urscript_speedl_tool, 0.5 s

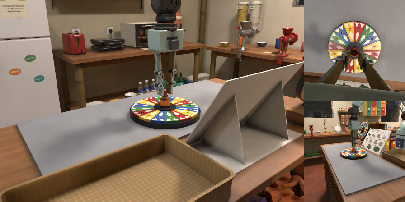R 53 307 995, 0 100 0, 82 0 58, 34. Base. Camera 431, 0 34 94, 100 1 0

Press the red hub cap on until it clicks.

speedl(in_tool([0.000, 0.000, -0.032, 0.00, 0.00, 0.00]), a=5)
rq_move(206)
set_base([0.000, 0.000, 0.000])
